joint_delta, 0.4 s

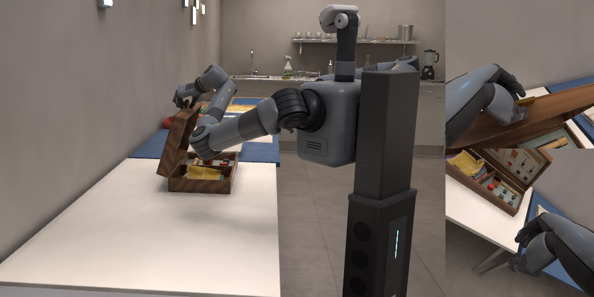R joints 32 110 -38 119 116 -39 -17, 516 -364 1021, 1 1 -100, 81 58 1, 35, tips 17 21 124, 26 73 125, 6 72 125, -13 40 67. L joints 53 33 -35 101 14 -86 100, 711 96 1149, 50 -38 -78, -74 -66 -15, 19, tips 16 -29 124, 25 -65 125, 6 -65 125, -13 -40 67. Torso joints 661. Base. Camera -875 1375 1415, 72 -67 -21, -68 -73 1

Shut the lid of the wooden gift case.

R499499499500499501500500t500500500i500499500m500499500r500500500 L495500456537456474522501t500500500i500500500m500499500r500500500 B500500500
